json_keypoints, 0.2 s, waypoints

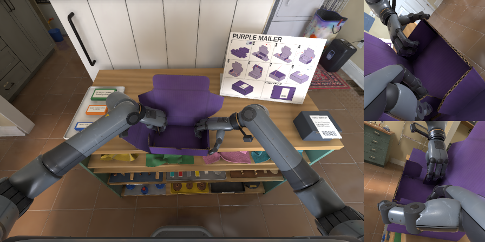R 477 -105 867, -15 27 -95, 39 90 19, 43, tips 92 23 96, 27 81 105, 6 85 111, -16 81 106. L 529 103 881, 26 5 -96, -8 100 3, 0, tips 17 -41 123, 24 -56 125, 6 -53 124, -13 -50 120. Base. Head 0 53. Camera 121 0 1465, 61 0 -79, 0 -100 0
{"right": {"points": [496.0, -137.0, 981.2, 465.3, -133.7, 861.0, 489.6, -76.7, 872.9], "thumb": [91.7, 23.5, 96.5], "index": [27.2, 81.1, 104.7], "middle": [5.6, 85.1, 111.0], "ring": [-16.0, 81.2, 105.7]}, "left": {"points": [497.3, 96.8, 996.5, 528.0, 113.1, 881.2, 529.6, 93.1, 880.5], "thumb": [16.9, -41.4, 122.9], "index": [24.3, -55.7, 124.6], "middle": [5.6, -52.5, 124.0], "ring": [-12.8, -49.8, 119.7]}, "base": [0.0, 0.0, 0.000], "head": [0.000, 0.919]}

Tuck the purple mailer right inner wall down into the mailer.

{"right": {"points": [500.5, -144.9, 977.9, 469.6, -141.5, 858.0, 485.3, -83.7, 871.3], "thumb": [93.4, 25.3, 94.8], "index": [27.6, 81.2, 104.8], "middle": [5.6, 84.3, 110.6], "ring": [-15.7, 78.9, 105.6]}, "left": {"points": [499.5, 98.7, 982.9, 527.5, 115.6, 867.0, 529.1, 95.6, 866.2], "thumb": [22.4, -76.3, 103.9], "index": [22.3, -34.5, 114.5], "middle": [5.6, -41.2, 118.6], "ring": [-12.8, -47.2, 118.6]}}
